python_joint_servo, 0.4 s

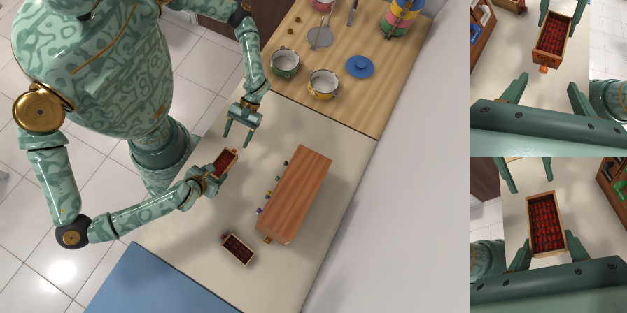R joints 51 45 -71 105 99 -55 -26, 422 -71 116, 6 70 -71, 100 -8 0, 56. L joints 45 41 -61 104 102 -65 -29, 417 67 121, 1 -71 -71, -100 0 0, 72. Torso joints 387. Base. Camera 656 -298 1090, -20 30 -93, 86 51 -2
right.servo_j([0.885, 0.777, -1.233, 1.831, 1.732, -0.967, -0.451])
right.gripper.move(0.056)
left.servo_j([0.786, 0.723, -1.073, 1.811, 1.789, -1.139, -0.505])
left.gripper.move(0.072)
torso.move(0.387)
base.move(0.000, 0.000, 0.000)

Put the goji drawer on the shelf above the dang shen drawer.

right.servo_j([0.902, 0.731, -1.241, 1.799, 1.794, -1.013, -0.513])
right.gripper.move(0.045)
left.servo_j([0.786, 0.724, -1.072, 1.810, 1.790, -1.139, -0.507])
